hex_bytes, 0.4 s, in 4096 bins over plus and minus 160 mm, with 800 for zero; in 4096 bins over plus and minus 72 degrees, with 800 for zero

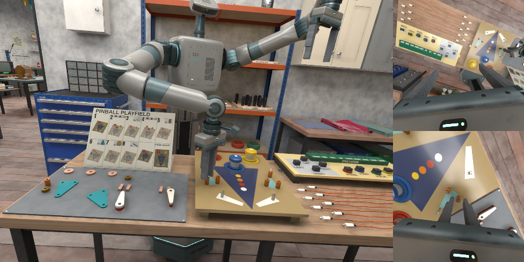R 67 372 648, 0 100 0, -66 0 -75, 29. L 482 -81 839, 0 100 0, -87 0 -49, 128. Base. Camera 452, 2 30 95, 100 -7 0

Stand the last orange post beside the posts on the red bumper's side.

502AC272B800800800C6C8007FE800800800800000800800800
